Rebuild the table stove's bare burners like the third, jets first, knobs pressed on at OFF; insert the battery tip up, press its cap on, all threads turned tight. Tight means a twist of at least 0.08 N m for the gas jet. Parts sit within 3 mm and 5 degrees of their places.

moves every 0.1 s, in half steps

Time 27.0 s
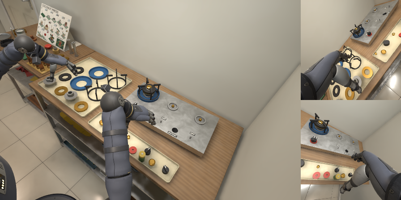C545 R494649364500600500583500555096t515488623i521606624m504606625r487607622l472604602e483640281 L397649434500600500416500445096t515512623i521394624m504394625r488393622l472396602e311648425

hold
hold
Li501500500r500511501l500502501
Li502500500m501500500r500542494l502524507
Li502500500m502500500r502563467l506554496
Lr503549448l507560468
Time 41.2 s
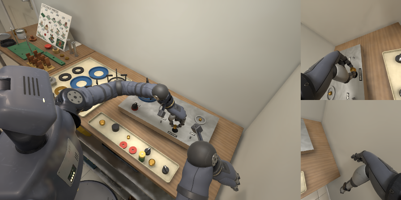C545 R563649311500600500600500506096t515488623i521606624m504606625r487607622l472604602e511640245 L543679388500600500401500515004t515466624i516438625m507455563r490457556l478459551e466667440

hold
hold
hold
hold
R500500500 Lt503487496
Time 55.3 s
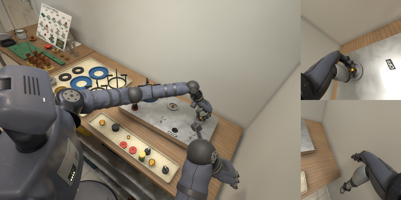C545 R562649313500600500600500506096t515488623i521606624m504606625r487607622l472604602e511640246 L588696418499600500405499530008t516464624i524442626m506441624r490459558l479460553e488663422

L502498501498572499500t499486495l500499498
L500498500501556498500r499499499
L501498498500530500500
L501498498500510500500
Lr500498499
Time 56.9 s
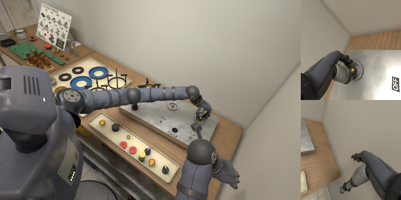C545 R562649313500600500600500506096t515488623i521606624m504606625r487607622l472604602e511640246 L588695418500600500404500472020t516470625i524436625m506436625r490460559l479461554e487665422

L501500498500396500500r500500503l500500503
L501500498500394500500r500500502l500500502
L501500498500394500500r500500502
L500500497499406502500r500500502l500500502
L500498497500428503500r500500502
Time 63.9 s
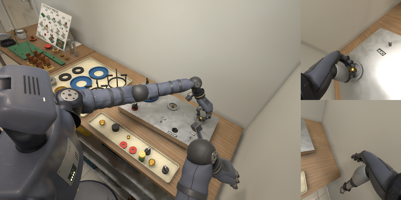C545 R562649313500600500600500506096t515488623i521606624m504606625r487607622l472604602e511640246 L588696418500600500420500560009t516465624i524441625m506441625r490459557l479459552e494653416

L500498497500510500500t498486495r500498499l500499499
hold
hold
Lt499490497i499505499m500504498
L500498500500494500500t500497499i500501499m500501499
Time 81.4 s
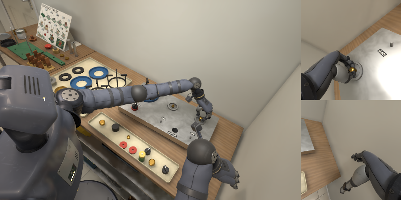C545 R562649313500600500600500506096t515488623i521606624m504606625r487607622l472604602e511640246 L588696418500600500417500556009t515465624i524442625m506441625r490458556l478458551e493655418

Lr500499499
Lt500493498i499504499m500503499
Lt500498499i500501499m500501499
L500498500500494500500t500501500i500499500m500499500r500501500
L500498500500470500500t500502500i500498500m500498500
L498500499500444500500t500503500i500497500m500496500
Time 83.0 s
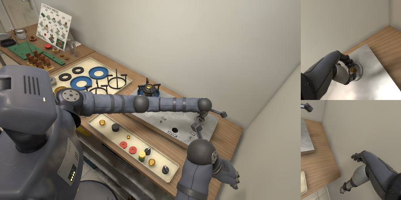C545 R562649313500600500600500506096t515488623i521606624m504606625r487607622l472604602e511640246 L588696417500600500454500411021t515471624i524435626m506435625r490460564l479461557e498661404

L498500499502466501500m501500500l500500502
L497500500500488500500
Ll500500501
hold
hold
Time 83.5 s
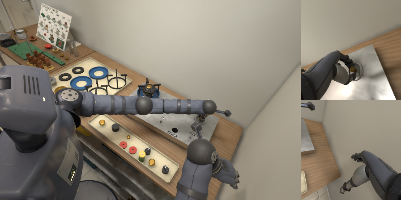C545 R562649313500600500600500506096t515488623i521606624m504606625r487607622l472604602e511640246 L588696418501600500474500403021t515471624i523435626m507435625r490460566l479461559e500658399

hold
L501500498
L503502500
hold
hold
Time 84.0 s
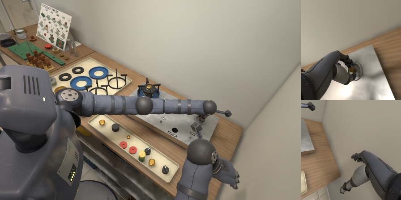C545 R562649313500600500600500506096t515488623i521606624m504606625r487607622l472604602e511640246 L588696417500600500474500403021t515471624i523435626m507435625r490460566l479461559e501657399

hold
Lt500496500i500506500m500505500
L499500502500502500500
L500500500500504500500t500496500i500506500m500505500
L500500500500508500500t500496501i500506500m499500500
L498500499500530500500t501500500i500502499m499501499
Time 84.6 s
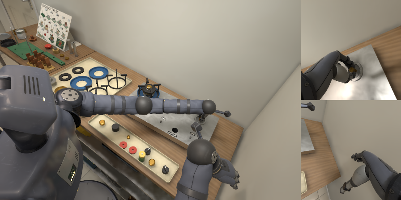C545 R562649313500600500600500506096t515488623i521606624m504606625r487607622l472604602e511640246 L588696417500600500468500405013t515467625i524441627m506439626r490460566l479461559e500658400

L498500499500554500500t501494498i499504498m500504498r500500499l500500499
L499500502500574500500t501490496i499506497m500507497r500500497l501500497
L499500502500586500500t500491497m500506498e455526571
L498498499500590500500t499491497r500500497l501499497
L498498499499592502500t499489496i499506498r500500497
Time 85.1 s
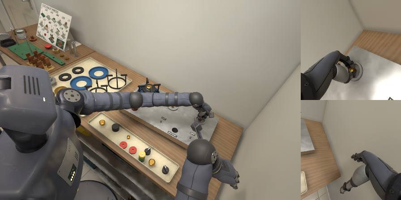C545 R562649313500600500600500506096t515488623i521606624m504606625r487607622l472604602e511640246 L588696418499600501412500453009t516466624i524442625m506441625r490460562l479461556e490666417

L500498500497592500500t499488496m500506498r500500497l500500498
L500498500498590499500t499488496i498507498r500500497l500500498
L499498502498590499500m500506497r500500497l500500498
L500498500498586499500l500499498
L500498500498574499500
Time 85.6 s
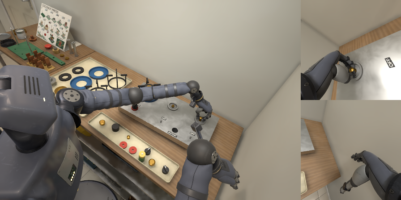C545 R562649313500600500600500506096t515488623i521606624m504606625r487607622l472604602e511640246 L588696418500600500406500534009t516466624i523443625m506442625r490460558l479460553e488663421

L500498500500558500500r500499498l500499499
L500498500501532498500
L500498500501510498500
L500498500500502500500t498487496m500505498r499499499l500499499
hold
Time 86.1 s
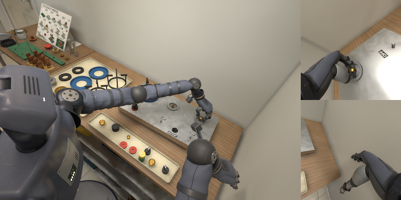C545 R562649313500600500600500506096t515488623i521606624m504606625r487607622l472604602e511640246 L588696418500600499415500552009t516466624i523443625m506441625r490459556l478459551e492657417

hold
Lt499490496i499505498m500504498r500499500
L500496500500494500500t500496499i500502500m500502500
L500496500500470500500t500501500i500499500m500499500r500501500
L500496500502446501500t500502500i500498500m500498500r500501500
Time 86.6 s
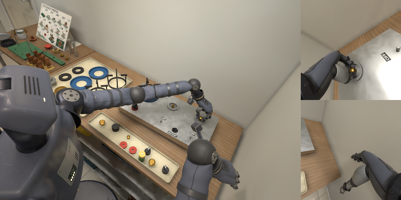C545 R562649313500600500600500506096t515488623i521606624m504606625r487607622l472604602e511640246 L588696418500600500408500539012t515468624i524442626m506440625r490459556l478458551e491660419

L497498500502428501500t500502500i500496500m500497500
L498500499500416500500t500503500i500497500m500497500
L498502499500410500500t500502500
L501502498500408500500t501500500i500498500l500500501
L502500497500408500500t500499500i500497500m500499500r500500503l500501501
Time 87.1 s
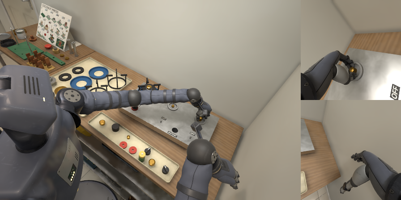C545 R562649313500600500600500506096t515488623i521606624m504606625r487607622l472604602e511640246 L588696418500600500405500468018t516471624i524438626m507437625r490459556l478458551e487666420

L501500498500408500500t499500500m500499500l500501501
L501500498500408500500t499501500m500499500r500501503l501502503e541478443
L500500497500412500500m500499500r500499504l501503504
L498498499502426501500r500500504l501501505
L498500499500446503500r500500504
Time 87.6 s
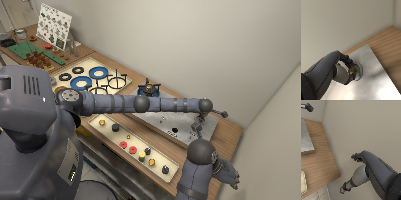C545 R562649313500600500600500506096t515488623i521606624m504606625r487607622l472604602e511640246 L588696418501600500458500409021t515471624i524435626m507435625r490459562l479461556e497661405

L498500499499470502500r500500502l500499503
L498500499500490500500r500500502l500500502
hold
hold
Lt500497500i500505500m500504500r500500501
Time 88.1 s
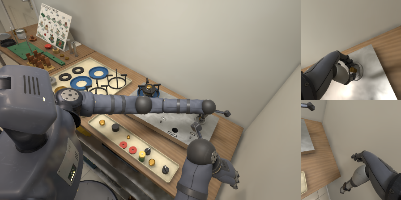C545 R562649313500600500600500506096t515488623i521606624m504606625r487607622l472604602e511640246 L588696418500600500471500404021t515471624i524435626m507436625r490459565l479461559e500658401

L501500498500502500500t500496500i500506500m500505500
L500500500500504500500i500506500m500505500
L499500502500508500500t500497501i500507500m500501500
L500500500499530502500t500497500i500501499
L500500500499554502500t500496498i499504498m500503498
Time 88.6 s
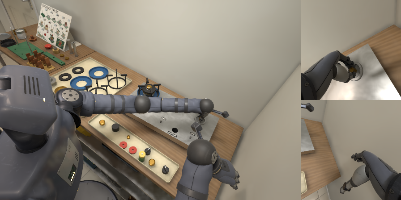C545 R562649312500600500600500506096t515488623i521606624m504606625r487607622l472604602e511640246 L588696417500600500455500411012t515467625i524442626m507439626r490459566l479461559e498660404

L497500500500576500500t501490496i498505497m499507497r500500497l500499498
L499500502498588499500t501489496i498507498m499508497l501500497e452526572
L499500502498592499500t500491497i499506498m500506498r500500497l501499497
L497498500500592500500t500489497i499506498r500500497l501499498
L497498500500592500500t499488496i499507498m500505498r500500497l500500498
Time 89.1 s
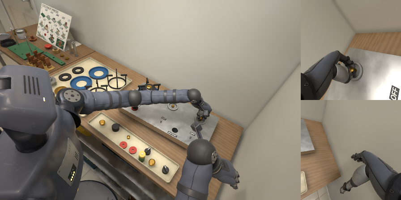C545 R562649313500600500600500506096t515488623i521606624m504606625r487607622l472604602e511640246 L588696418499600500406500466009t516466624i524442625m506441625r490459562l479460556e487666420

L500500500498592499500t499487496m500507497r500500497l500500498
L500498500498592499500r500500497l500500498
L500498500498588499500l500499498
L502498501498574499500r500499497l500499498
L502498501500558500500
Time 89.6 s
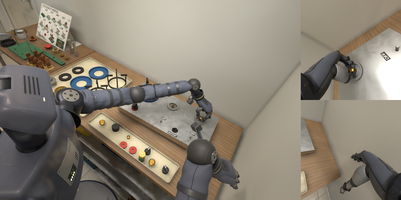C545 R562649313500600500600500506096t515488623i521606624m504606625r487607622l472604602e511640246 L588696418500600500413500549009t516466624i524443625m507441625r490459557l478459552e491659419

L500498500500534500500
Lr499499499l500499499
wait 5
L499498502
hold
hold
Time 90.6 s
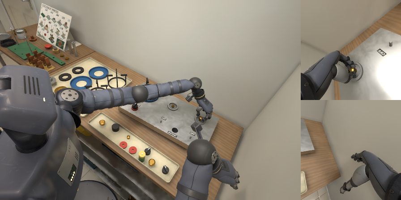C545 R562649312500600500600500506096t515488623i521606624m504606625r487607622l472604602e511640246 L588696418500600500418500558009t516466624i524443625m507441625r490458556l478458551e494655416

Lt499492498i499503499m500503499
L500496500500492500500t500499500i500501500m500501500
L499498502502468501500t500501500i500499500m500499500e475526529
L500498500500442500500t500502500i500497500m500497500
L498500499500422500500t500503499i500496499m500496499e465556519
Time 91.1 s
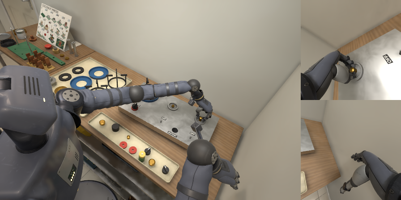C545 R562649312500600500600500506096t515488623i521606624m504606625r487607622l472604602e511640246 L588696418500600500407500537013t516468624i525441626m507439625r490458556l478458551e489660421

L498500499500410500500t500503500e479556494
L500500497500404500500t500501500i500498500m500498500
L500500497500400500500
L501500498500400500500i499497500r500501502l500501502
L502500497500400500500t500501500m500499500r500501504
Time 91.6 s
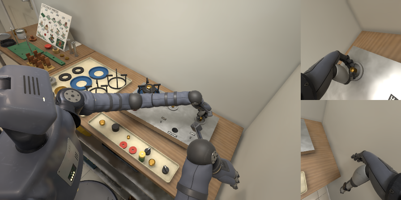C545 R562649313500600500600500506096t515488623i521606624m504606625r487607622l472604602e511640246 L588696418500600499414500450019t516470624i525437625m507436625r490458557l478458552e489668416

L501500498502398501500l501502505
L500500497502402501500r500501506l500501504
L501500496502418501500l500500503
L500500497500436503500t499500500r500500505l500500502
L498498499500464503500r500500502
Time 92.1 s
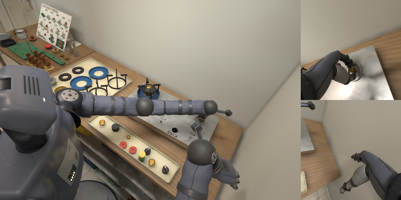C545 R562649312500600500600500506096t515488623i521606624m504606625r487607622l472604602e511640246 L588696417500600500481500402021t515471624i524435625m507435625r490460565l478460557e501657396

L497498500502488501500r500500502l501500501
Ll501500501
L499502502500500500500
Lt500497500i500502500m499503500l500501501
Lt500496500i500504500m499504500l500501501
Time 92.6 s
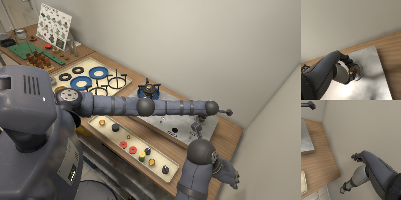C545 R562649313500600500600500506096t515488623i521606624m504606625r487607622l472604602e511640246 L588696418500600500483500401018t515470624i524436625m506437625r490460566l478461559e502655394

Lt500496500i500504500m500504500
Lt500496500i500504500m500504500
Lt500499500i500504500m500504500
Lt500501500i500505500m500499500
Lt500496499i499501499m500502499
Lt501486496i499504498m500506497r500500497l501500498
Lt502482495i498506498m500508497
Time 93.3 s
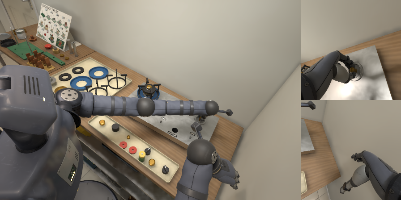C545 R562649313500600500600500506096t515488623i521606624m504606625r487607622l472604602e511640246 L588696418500600500483500401011t515467624i524441625m506440625r490460566l479461559e502655394

Lt502484495i499507498r500500497l501499497
L500498500500502500500t501484495m499508497r500500497
L500498500500522500500i499508497r500500497l501500498e486522535
L500500500500546500500t501484494r500500497l500500498
L499500502500566500500t501482493i498509497m500509496r500500497l500500498
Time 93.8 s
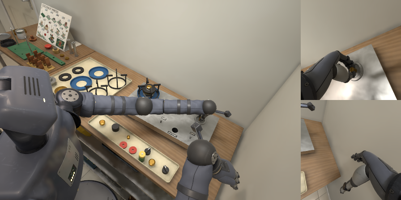C545 R562649312500600500600500506096t515488623i521606624m504606625r487607622l472604602e511640246 L588696417500600500466500406010t516465624i524441625m506441625r490460561l479460555e499660401

L499500502498578499500t501479492i498510497m500509496l500500498
L499498502498582499500i498510496m500509496r500499497l500499498
L500498500500584500500l500499498
L502498501500584500500t498480492i498511496
L501498498498582499500t496480492r500499499l500499499
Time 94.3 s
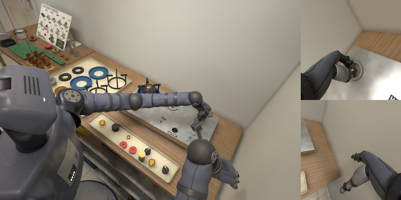C545 R562649313500600500600500506096t515488623i521606624m504606625r487607622l472604602e511640246 L588696418500600501410500456007t520464624i524441625m505444624r490459557l478459552e488668417

L501498498498568499500e484492528
L501496498498552499500t492481492m500505497r500499499
L502496497500530500500
hold
Lt490481492i497512495m501503498r499499499
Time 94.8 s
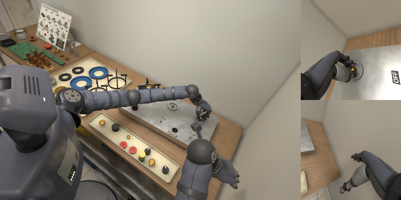C545 R562649313500600500600500506096t515488623i521606624m504606625r487607622l472604602e511640246 L588696418500600500400500494006t521464624i524440625m505445624r490458556l478458551e486667421

hold
L500500500
Lt488481491
hold
hold
L500500500
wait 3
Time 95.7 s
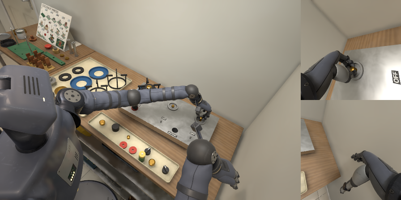C545 R562649312500600500600500506096t515488623i521606624m504606625r487607622l472604602e511640246 L588696418500600500400500494007t521464623i524440625m506445624r489457556l478458551e486667421

hold
L500500500500500500500
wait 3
Lt493489496i499508497m500502499
Lt499498500i500501500m500501500
Lt500501500i500499500m500499500
Lt500502500i500498500m500497500
Lt499503500i500497500m500495500
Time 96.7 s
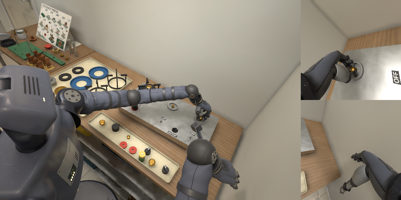C545 R562649313500600500600500506096t515488623i521606624m504606625r487607622l472604602e511640246 L588696419500600500400500493010t521466624i524438625m505444624r489457556l478458551e486667421

Lt498505500i500495500m500492501r500501501l500501501
Lt496505500m501491501r501503503l500500503
Lt496504500i499498500m501494501r500502506l500501504
Lt496502501l501503504
Lr500500503l501502504
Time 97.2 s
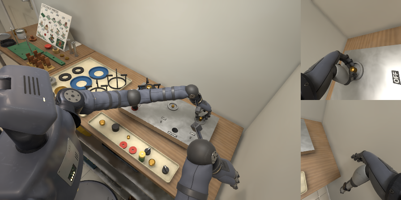C545 R562649313500600500600500506096t515488623i521606624m504606625r487607622l472604602e511640246 L588696418500600500400500494024t517472624i523433625m506434625r490460561l478460555e486667421

Lr500500502l501501504
Lt499500500r500500502
Lr500500502
Lr500500502
Lr500500502
L500492500
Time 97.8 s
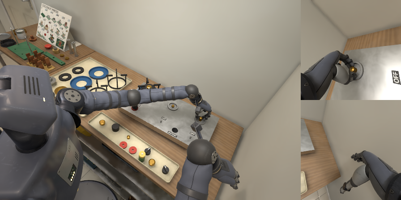C545 R562649313500600500600500506096t515488623i521606624m504606625r487607622l472604602e511640246 L588696418500600500400500494024t515473625i523433625m506434625r490460566l479461559e486667421

L500476497
L501460496500502500500
L500452497
L500452500
L500464500
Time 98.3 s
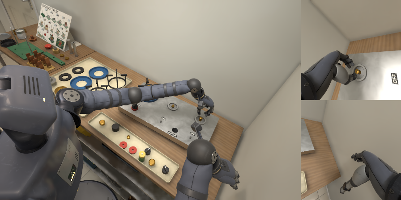C545 R562649313500600500600500506096t515488623i521606624m504606625r487607622l472604602e511640246 L588685418500600500400500494024t515473625i523433625m506434625r490460566l479461559e488663421

L500478500
L498490499
L500496500
hold
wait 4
L500502497
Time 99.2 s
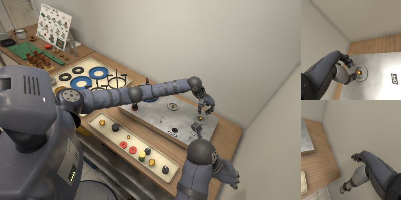C545 R562649313500600500600500506096t515488623i521606624m504606625r487607622l472604602e511640246 L588683418500600500400500494024t515473625i523433625m506434625r490460566l479461559e488661421

hold
L500500500
hold
hold
R500494500 L500494500
R500484500e500484500 L500484500e500482500
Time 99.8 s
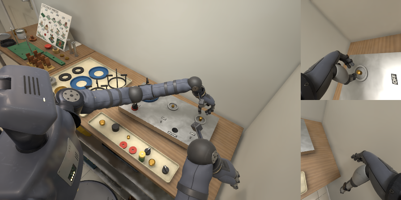C545 R562648313500600500600500506096t515488623i521606624m504606625r487607622l472604602e511640246 L588683418500600500400500494024t515473625i523433625m506434625r490460566l479461559e489661421

R500472500e500470500 L500472500e500468500
R498460499e498460499 L498460499e499460502
R498452499e500456500 L498452499e502456501
R498450499e500454503 L500448500e503454500
R500454500e500456503 L500454500e501456498
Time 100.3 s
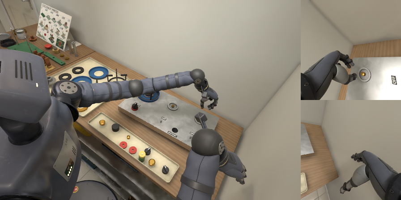C545 R562636312500600500600500506096t515488623i521606624m504606625r487607622l472604602e511629246 L588670418500600500400500494024t515473625i523433625m506434625r490460566l479461559e489650421

R500454500e500456500 L498456499e500456500
R500456500e500456500 L498458499e500456500
R499456502e500456500 L499456502e500456500
R500458500e500456500 L500456500e500456500
R500456500e500456500 L500456500e500456500
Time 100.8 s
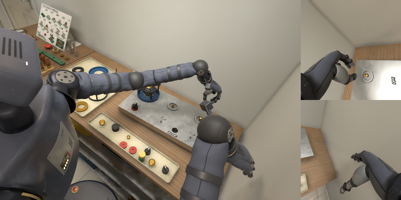C545 R562624313500600500600500506096t515488623i521606624m504606625r487607622l472604602e511617246 L588658418500600500400500495024t515473625i523433625m506434625r490460566l479461559e489638421

R498456499e500456500 L500456500e500456500
R498454499e500456500 L500456500e500456500
R500458500e500458500 L498458499e500458500
R500458500e500458500 L498458499e500458500
R500464500e500460497 L500462500e500460500
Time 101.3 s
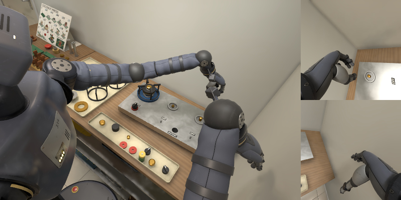C545 R562611313500600500600500506096t515488623i521606624m504606625r487607622l472604602e511605246 L588646418500600500400500494024t515473625i523433625m506434625r490460566l479461559e489626421

R500474500e498468496 L500474500e498466499
R500486500 L500488500
hold
hold
R500498500
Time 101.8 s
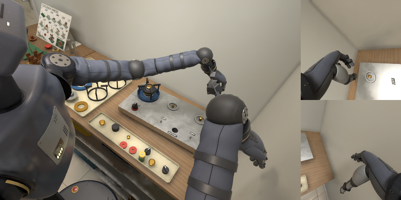C545 R563609313500600500600500506096t515488623i521606624m504606625r487607622l472604602e511600246 L588644418500600500400500494024t515473625i523433625m506434625r490460566l479461559e488622421

hold
Lm500499500
L484502495500506500500t500502499i500498500m500498500
L463512489500516500500
L435524483499526502500t500502500
L409532478499534502500
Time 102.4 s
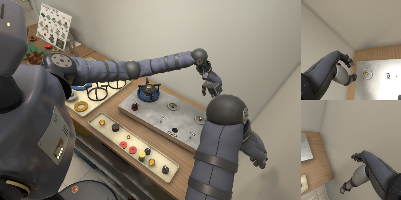C545 R563609312500600500600500506096t515488623i521606624m504606625r487607622l472604602e511600246 L580647415500600500400500506028t515474624i523432625m506432625r490460566l479461559e482627426

L392536473500536500500
L386538471500536500500
L386540468499536502500
L389542467499536502500
L390544469499536502500
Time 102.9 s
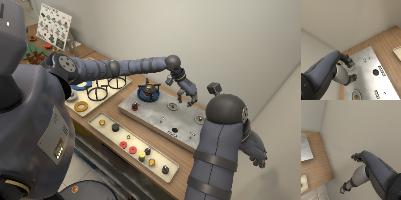C545 R562609313500600500600500506096t515488623i521606624m504606625r487607622l472604602e511600246 L550658407501600501408500539028t515475624i523432625m506432625r490460566l479461559e457636440

L389544470499534502500e406492544
L389544470499534502500
L391546471499534502500
L392550470498534503500
L394554471499532502500
